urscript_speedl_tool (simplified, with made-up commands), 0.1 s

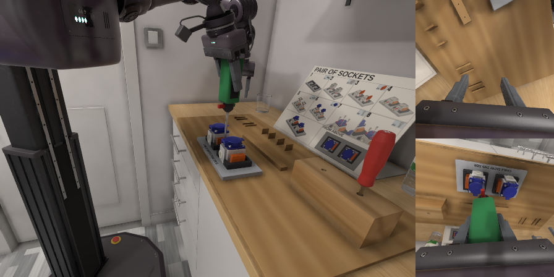R 63 84 530, 29 94 18, -52 0 86, 42. L 125 165 823, 2 100 9, -97 0 23, 60. Base. Camera 317, 2 41 91, 100 -5 0

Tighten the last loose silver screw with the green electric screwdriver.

right: speedl(in_tool([-0.007, 0.002, -0.018, -0.06, 0.00, -0.15]), a=5)
right: rq_move(181)
left: speedl(in_tool([0.000, 0.000, 0.000, 0.00, 0.00, 0.00]), a=5)
left: rq_move(116)
set_base([0.000, 0.000, 0.00])
